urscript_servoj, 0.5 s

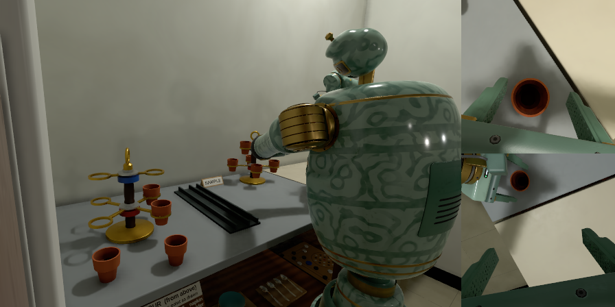R joints 128 59 -92 107 -120 134 -89, 453 -298 317, 1 0 -100, 100 0 1, 110. L joints 81 -13 -90 93 68 -99 -79, 418 -215 101, 46 -35 -82, -58 -81 2, 78. Torso joints 256. Base. Camera -361 701 408, 85 -49 -20, -49 -87 4
servoj([2.2320, 1.0270, -1.5990, 1.8707, -2.0965, 2.3354, -1.5506]) # right
rq_move(0) # right
servoj([1.4160, -0.2298, -1.5668, 1.6196, 1.1894, -1.7260, -1.3826]) # left
rq_move(75) # left
set_torso([0.256])
set_base([0.000, 0.000, 0.0000])

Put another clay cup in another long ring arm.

servoj([1.4113, -0.2220, -1.5705, 1.6238, 1.1778, -1.7137, -1.3841]) # left
set_base([0.000, 0.000, -0.0002])
